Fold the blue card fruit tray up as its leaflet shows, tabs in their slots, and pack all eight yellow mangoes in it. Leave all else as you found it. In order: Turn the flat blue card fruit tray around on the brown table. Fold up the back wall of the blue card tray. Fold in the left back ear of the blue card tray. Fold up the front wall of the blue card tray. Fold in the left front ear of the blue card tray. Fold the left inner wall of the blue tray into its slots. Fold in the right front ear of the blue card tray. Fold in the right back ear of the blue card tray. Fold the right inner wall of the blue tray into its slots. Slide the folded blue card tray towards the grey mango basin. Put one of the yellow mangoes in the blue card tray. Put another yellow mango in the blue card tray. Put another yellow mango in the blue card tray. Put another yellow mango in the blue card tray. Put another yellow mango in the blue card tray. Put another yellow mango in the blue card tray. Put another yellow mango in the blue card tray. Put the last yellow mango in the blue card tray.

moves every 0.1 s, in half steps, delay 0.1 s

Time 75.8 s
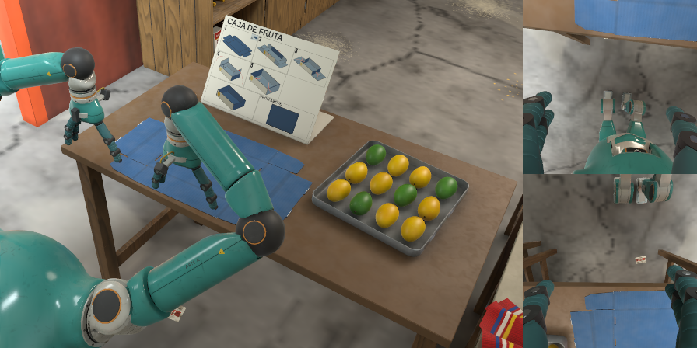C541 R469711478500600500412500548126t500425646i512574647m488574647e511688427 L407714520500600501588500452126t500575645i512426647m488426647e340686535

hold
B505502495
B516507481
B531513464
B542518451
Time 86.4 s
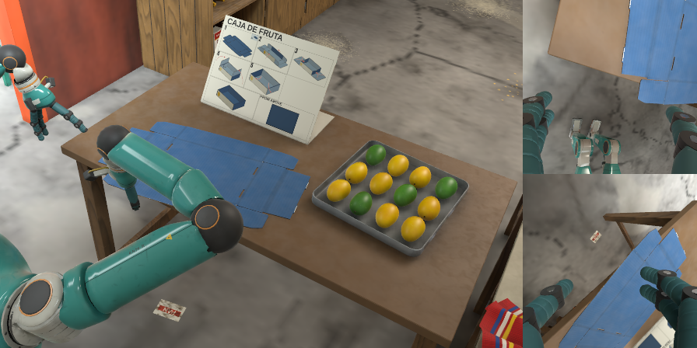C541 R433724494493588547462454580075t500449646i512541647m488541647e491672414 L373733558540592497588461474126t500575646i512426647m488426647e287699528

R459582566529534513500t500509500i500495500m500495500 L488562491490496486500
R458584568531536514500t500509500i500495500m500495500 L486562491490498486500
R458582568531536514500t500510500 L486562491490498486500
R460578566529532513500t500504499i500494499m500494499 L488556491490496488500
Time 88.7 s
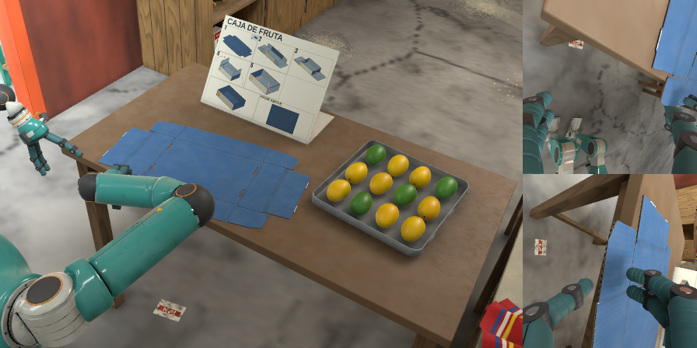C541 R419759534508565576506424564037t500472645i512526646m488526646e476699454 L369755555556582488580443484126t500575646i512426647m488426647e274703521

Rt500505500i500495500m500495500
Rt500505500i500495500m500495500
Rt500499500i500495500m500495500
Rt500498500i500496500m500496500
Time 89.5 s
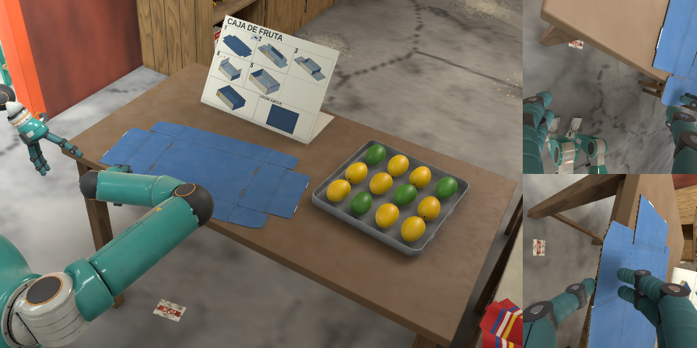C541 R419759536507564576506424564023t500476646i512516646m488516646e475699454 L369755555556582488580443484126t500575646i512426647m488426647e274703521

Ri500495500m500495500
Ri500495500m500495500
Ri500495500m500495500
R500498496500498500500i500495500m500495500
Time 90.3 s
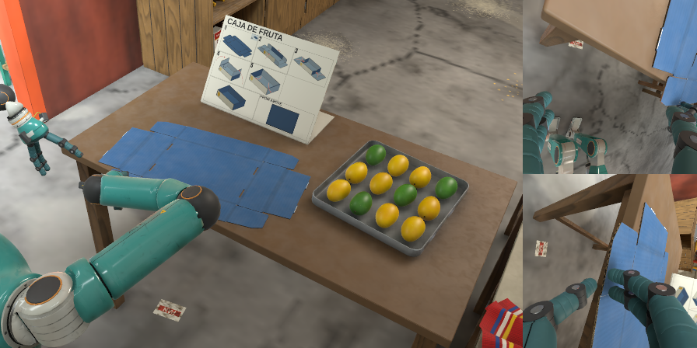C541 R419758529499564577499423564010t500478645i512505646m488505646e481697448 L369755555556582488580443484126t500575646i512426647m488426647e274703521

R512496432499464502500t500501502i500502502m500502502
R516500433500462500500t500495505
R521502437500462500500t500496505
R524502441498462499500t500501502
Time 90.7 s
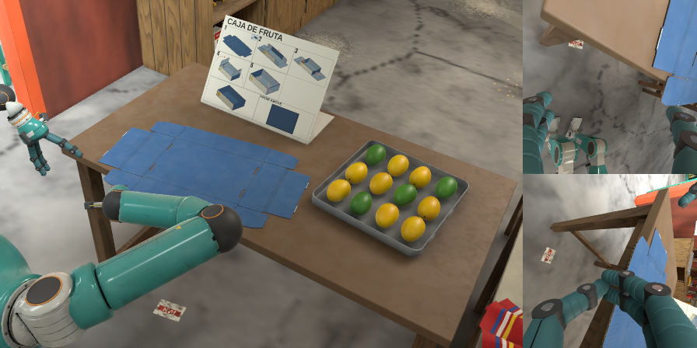C541 R421757513478564573481423561000t500489644i512501645m488501645e492694431 L369755555556582488580443484126t500575646i512426647m488426647e274703521

R527500446498462499500t500504501e515452426
R526500452499462502500t500506499
R524500464499470502500t500506499
R515500476500476500500t500513494i500491496m500491496
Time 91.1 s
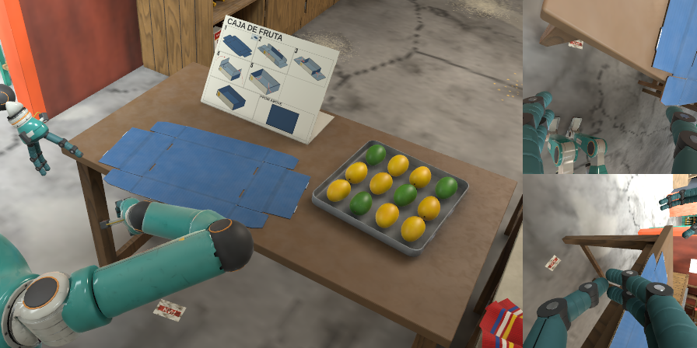C541 R426757501458565564464424554000t500491646i512504646m488504646e496685414 L369755555556582488580443484126t500575646i512426647m488426647e274703521

R514500484500480500500t500523486i500481490m500481490
R519498488502484501500t500524484i500480488m500480488e450412526
R519496488501486498500t500516490i500486492m500486492e471450509
R517500489499486497500t500509495i500493496m500493496e498492493
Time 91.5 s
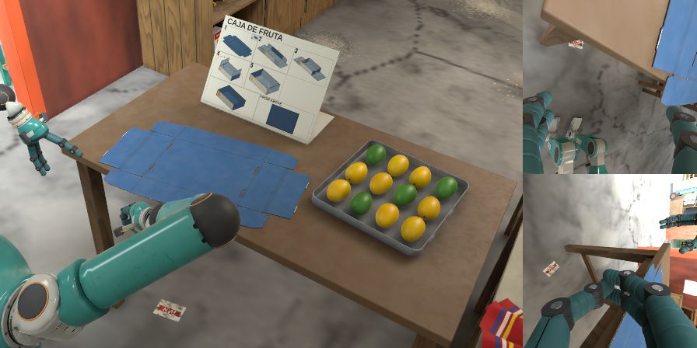C541 R430757496448563557457423547000t500497643i512500645m488500645e488668416 L369755555556582488580443484126t500575646i512426647m488426647e274703521

R514504490498488499500t500502499i500498499m500498499e509508488
R514502492500490500500t500497501i500502501m500502501e506508489
R512500492500488500500t500497501i500502501m500502501e505506491
R514500492500488500500t500498500e505504493
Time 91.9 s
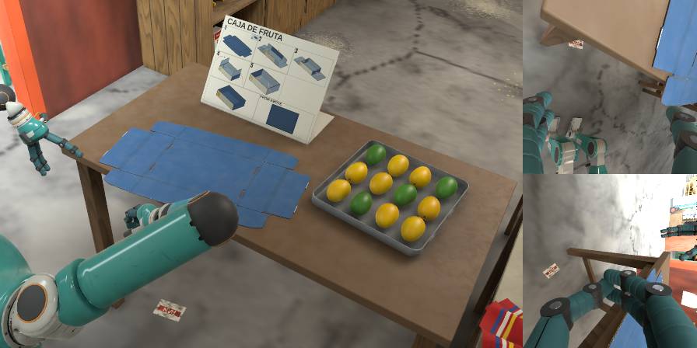C541 R434757494444564552452423543000t500495644i512502645m488502645e489668413 L369755555556582488580443484126t500575646i512426647m488426647e274703521

R521500491500484500500e504506495
R536500490500472500500e508512495 L500502500
R548500492500464500500e511522500 Le497508501
R553500496500462500500e515534506
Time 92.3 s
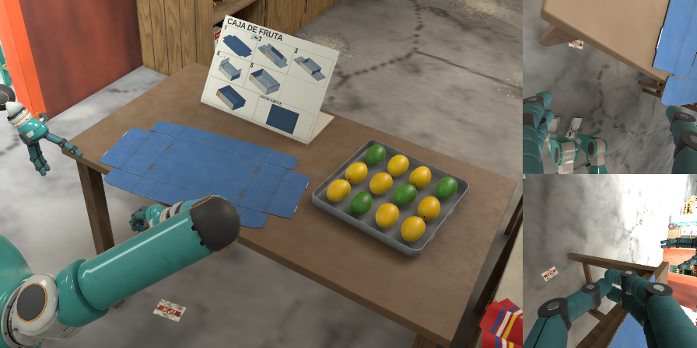C541 R438757492437564543447423536000t500494644i512502646m488502646e490670412 L369755555556582488580443484126t500575646i512426647m488426647e274703521

R551500500500464500500e514536514
R552500504500464500500e510536525
R547500507500466500500e505534534
R543500510500468500500e504538536
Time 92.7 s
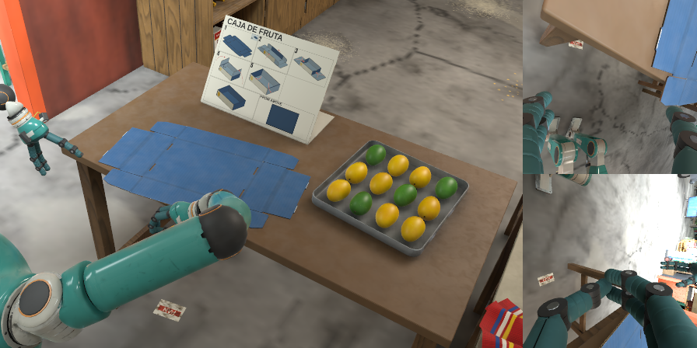C541 R450757491427565524439424520000t500494644i512502646m488502646e493677415 L369755555556582488580443484126t500575646i512426647m488426647e274704521

R538498512502470501500e501536537
R538500512500472500500t500500501e498536540
R528502510500480500500i500499500m500499500e496528533
R513502505i500499500m500499500e499514515
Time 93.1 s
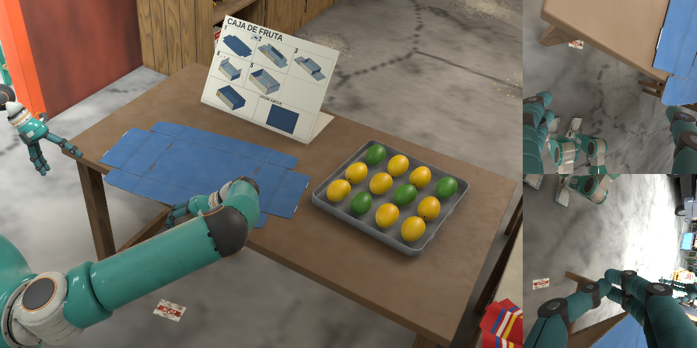C541 R459757493424564507436424506000t500494644i512502646m488502646e493685423 L369755555556582488580443484126t500575646i512426647m488426647e274704521

Re501504503
Rt500501500
hold
R488500508500512500500t500499500i500502500m500502500
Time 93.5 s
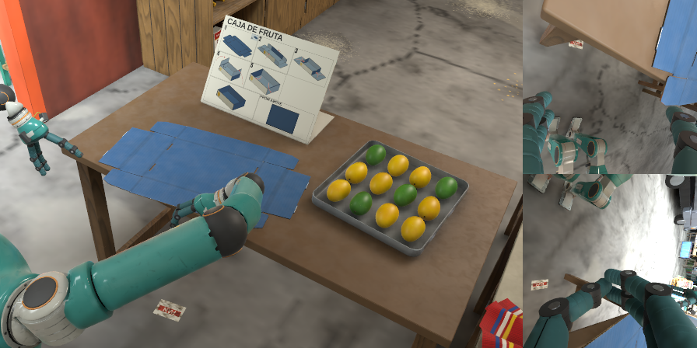C541 R461757493424564504436423503000t500494644i512502646m488502646e493687425 L369755555556582488580443484126t500575646i512426647m488426647e274704521

R469502520500534500500t500488501i500513501m500513501
R455502530500548500500t500477501i500523501m500523501
R451504533500554500500t500476501i500525500m500525500
R451504533500554500500t500483500i500520500m500520500
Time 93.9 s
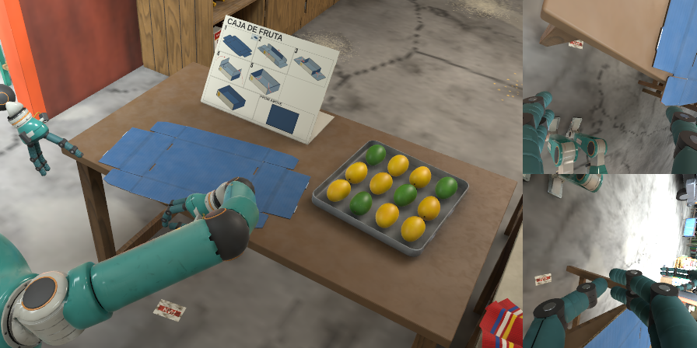C541 R455757498426564520438424516010t500484645i512512647m488512647e494684420 L369755555556582488580443484126t500575646i512426647m488426647e274704521

R451504533499554502500
R451502533499554502500
R450504532498554499500
R447504534500554500500
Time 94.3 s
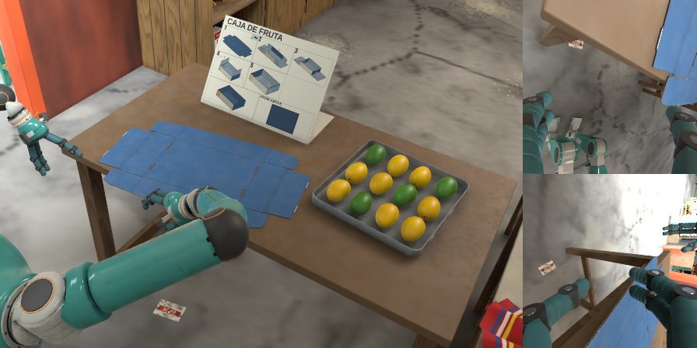C541 R444758506440564547450423540046t500468645i512531647m488531647e493680417 L369755555556582488580443484126t500575646i512426647m488426647e274704521

R448504536500554500500
R451506535500554500500
R451504535501554498500
R451504535501554498500e447492580
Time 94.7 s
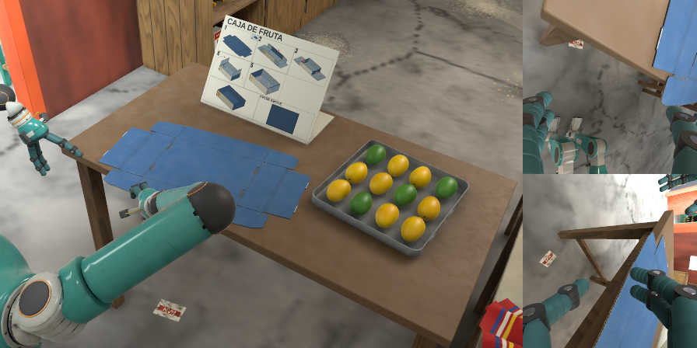C541 R433759514463564567470424557047t500467645i512531647m488531647e486672427 L369755555556582488580443484126t500575646i512426647m488426647e274704521

R450504537500554500500e448512583
R451506535498554499500e438518586
R450504537499554497500e417514591
R461504526501542498500e427506569
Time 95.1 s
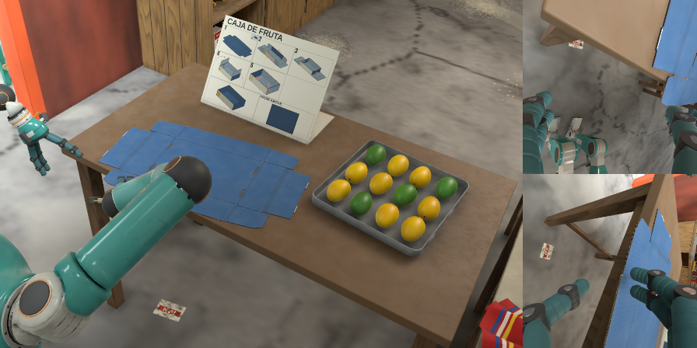C541 R423760522493565576495424565047t500467645i512531647m488531647e473673445 L369755555556582488581443484126t500575646i512426647m488426647e274704521

R481502512
hold
R502500501500500500500
R502498501
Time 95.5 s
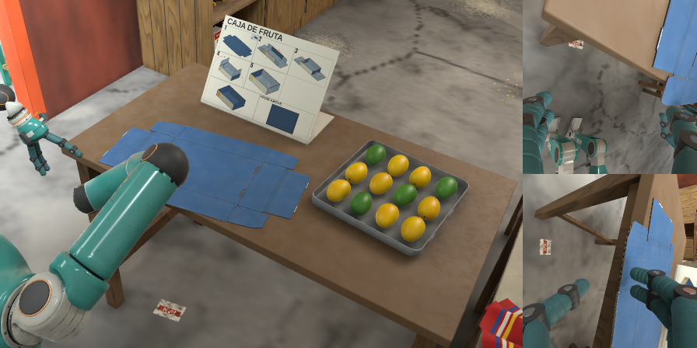C541 R418761526507565576506424564047t500467645i512531647m488531647e463674454 L369755555556582488580443484126t500575646i512426647m488426647e274704521

hold
R500500500e513516499
Re531540497
Re543560495
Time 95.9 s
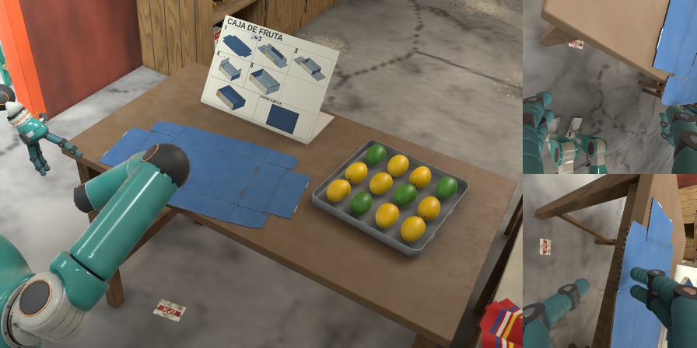C541 R418760526507565576506424564047t500467645i512531647m488531647e465675454 L369755555556582488580443484126t500575646i512426647m488426647e274704521

Re546568491
Re542568490
R500500500e535574492
Re531578490
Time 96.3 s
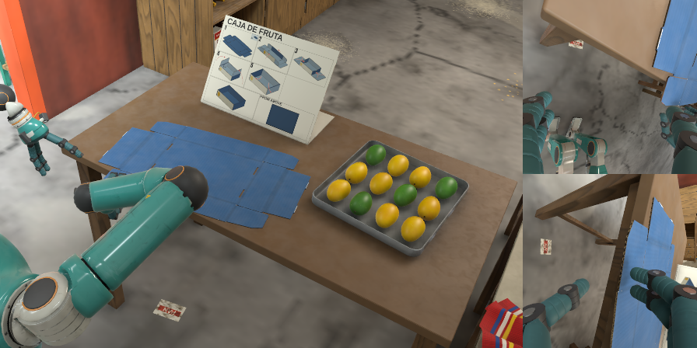C541 R418761526507565576506424565047t500467645i512531647m488531647e474689453 L369755555556582488580443484126t500575646i512426647m488426647e274704521

Re525578490
Re521578489
Re515578488
R500502500e508582490
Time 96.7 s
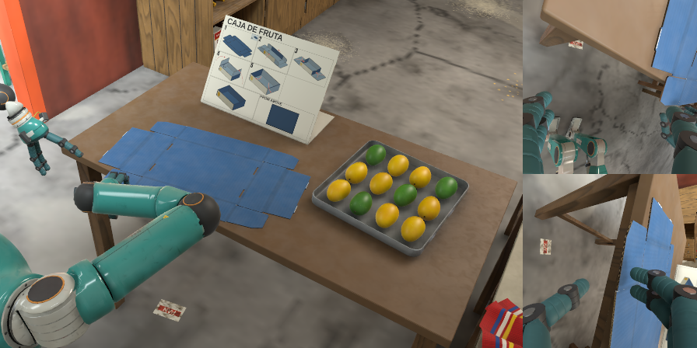C541 R418760526507565576506424564047t500467645i512531647m488531647e479705451 L369755555556582488580443483126t500575646i512426647m488426647e274704521

Re504582489
Re497578490
R500500500e496554492
Re500524496
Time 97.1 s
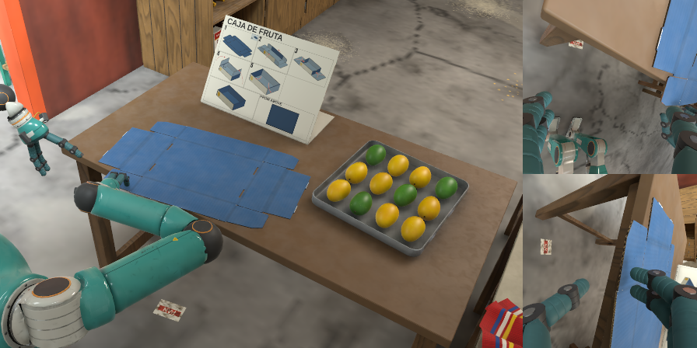C541 R418760526508565576506424565047t500467645i512531647m488531647e480723448 L369755555556582488580443484126t500575646i512426647m488426647e274704521

hold
hold
hold
R502500522t500505500i500495500m500495500
